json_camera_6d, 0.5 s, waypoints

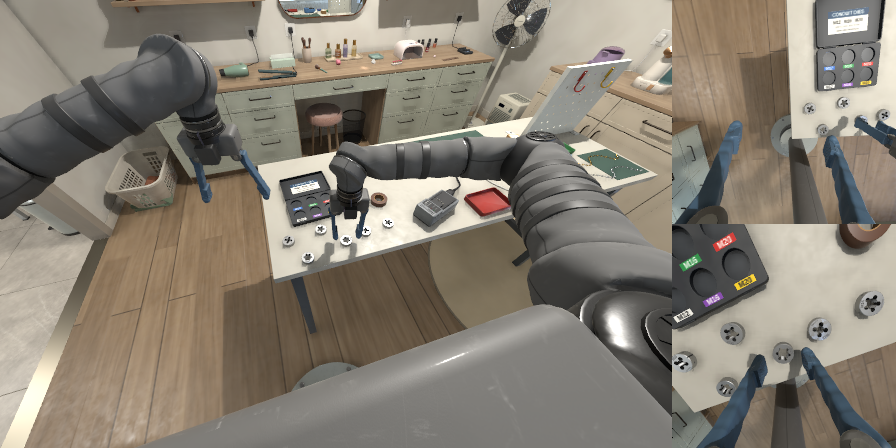R 34 27 686, 0 63 78, 100 -6 5, 54. L -238 -72 537, 0 63 78, 100 -6 5, 124. Camera 601, 0 -63 -78
{"right": {"position": [0.034, 0.027, 0.686], "rotation": [-0.075, -0.774, 0.629, 0.997, -0.059, 0.047], "gripper": 0.054}, "left": {"position": [-0.238, -0.072, 0.537], "rotation": [-0.077, -0.777, 0.625, 0.997, -0.060, 0.048], "gripper": 0.124}}

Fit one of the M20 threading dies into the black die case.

{"right": {"position": [0.033, 0.046, 0.709], "rotation": [-0.075, -0.778, 0.623, 0.997, -0.060, 0.045], "gripper": 0.054}, "left": {"position": [-0.238, -0.072, 0.537], "rotation": [-0.077, -0.777, 0.625, 0.997, -0.060, 0.048], "gripper": 0.124}}
